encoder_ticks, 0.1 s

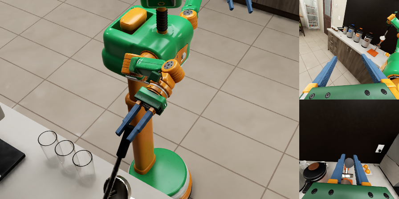R joints -17 140 22 54 -122 91 66, 306 -577 549, -6 -97 -24, -100 6 1, 26. L joints 98 114 -52 101 -26 86 -19, 268 275 425, 59 -74 -32, -66 -67 34, 80. Torso joints 859. Camera 732 -1047 1361, -40 55 -73, 84 55 -4
1855,3642,2296,2664,657,3080,2798,26,3167,3343,1452,3192,1754,3029,1833,80,859

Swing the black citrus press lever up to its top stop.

1846,3640,2294,2634,655,3063,2784,0,3168,3346,1455,3197,1755,3027,1837,80,859
